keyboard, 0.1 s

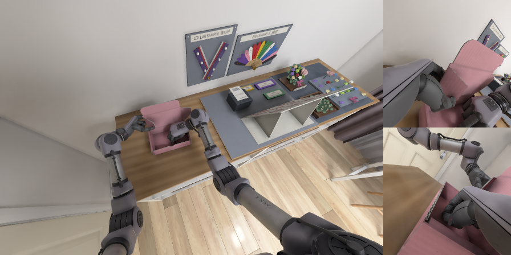R -108 697 303, -38 92 -14, -87 -40 -29, 0, tips 15 50 121, 21 55 126, 5 49 122, -12 43 56, -28 40 51. L -213 584 350, 86 47 19, 21 0 -98, 33, tips 15 -24 123, 23 -71 125, 5 -71 124, -11 -40 65, -27 -38 59. Base. Camera 1490, 0 87 49, 100 0 0

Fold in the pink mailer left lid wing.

L> x5 middle 0 1 0 little 0 0 -1
